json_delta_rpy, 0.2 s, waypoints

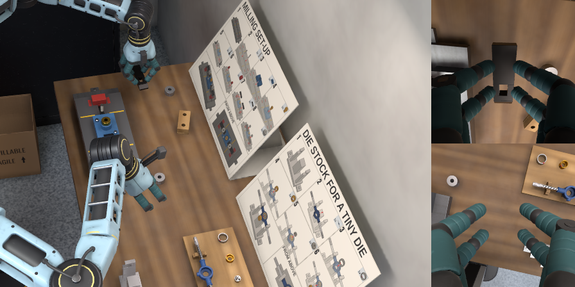R 463 -138 1036, 41 10 -90, 24 -97 0, 38, tips 19 -27 131, 19 27 131, -19 27 131, -19 -27 131. L 542 338 937, 1 1 -100, 100 8 1, 19, tips 19 18 129, 19 -17 130, -19 -17 130, -19 18 130. Base. Camera 224 -1083 2387, 24 60 -76, 96 -28 8

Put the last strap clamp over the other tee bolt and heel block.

{"right": {"position": {"x": -0.2, "y": 0.0, "z": 0.2}, "rotation": {"roll": 0.0, "pitch": -0.1, "yaw": 0.0}, "thumb": {"thumb_x": 0.0, "thumb_y": -0.4, "thumb_z": -0.7}, "index": {"index_x": 0.0, "index_y": 0.3, "index_z": 0.1}, "middle": {"middle_x": 0.0, "middle_y": 0.8, "middle_z": 0.4}, "ring": {"ring_x": 0.0, "ring_y": -0.3, "ring_z": 0.1}}, "left": {"position": {"x": -53.7, "y": -33.3, "z": 24.3}, "rotation": {"roll": -0.2, "pitch": 0.5, "yaw": -2.5}, "grip": 0.04, "thumb": {"thumb_x": 0.0, "thumb_y": -25.1, "thumb_z": -13.1}, "index": {"index_x": 0.0, "index_y": 38.9, "index_z": -26.0}, "middle": {"middle_x": 0.0, "middle_y": 38.8, "middle_z": -26.4}, "ring": {"ring_x": 0.0, "ring_y": -38.4, "ring_z": -25.2}}, "base": {"forward": -0.1, "left": 0.2, "turn_left": 0.0}}
